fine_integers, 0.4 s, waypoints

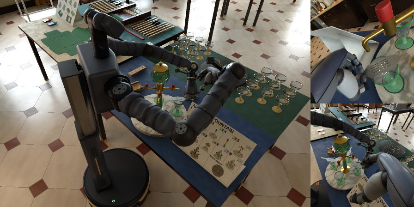R 430 -281 521, -42 27 -87, 54 84 0, 80, tips 15 -1 125, 24 94 125, 6 94 125, -10 41 66, -22 39 59. L 547 -33 158, -13 -4 -99, 40 91 -9, 0, tips 18 -35 107, 19 -54 108, 7 -44 66, -10 -41 59, -21 -41 54. Base. Camera -110 -940 1193, 30 65 -70, 91 -41 2
42964,-28084,52120,-7422,-25253,-2004,8003,1517,-78,12463,2382,9438,12549,598,9413,12543,-988,4073,6570,-2162,3881,5949,54708,-3298,15839,-6193,-29566,1016,0,1771,-3450,10651,1915,-5439,10828,684,-4410,6637,-994,-4133,5909,-2132,-4072,5368,0,0,0

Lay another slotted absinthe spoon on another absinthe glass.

42929,-28119,52080,-7390,-25201,-2046,8054,1437,-121,12461,2379,9453,12547,594,9427,12543,-989,4077,6533,-2142,3883,5952,54708,-3298,14839,-6178,-29370,1729,51,1844,-3725,10546,1965,-5147,10645,680,-4421,6689,-1002,-4111,5972,-2106,-4048,5412,14,0,3
